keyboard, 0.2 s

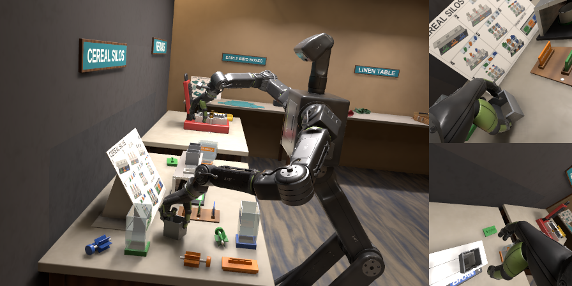R -47 312 1862, 1 100 0, -68 0 73, 68, tips 15 5 124, 23 88 125, 6 88 125, -10 41 66, -22 39 60. L -73 559 1210, -1 100 1, 90 1 -44, 51, tips 15 -14 125, 23 -80 125, 7 -80 125, -10 -40 63, -21 -39 57. Base. Camera 605, 2 22 97, 99 -10 0

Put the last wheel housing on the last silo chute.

R> x1 L> r5 w2 x15 thumb 0 -2 -1 index 1 3 0 middle -1 2 0 ring 0 0 -2 little 0 -1 -2
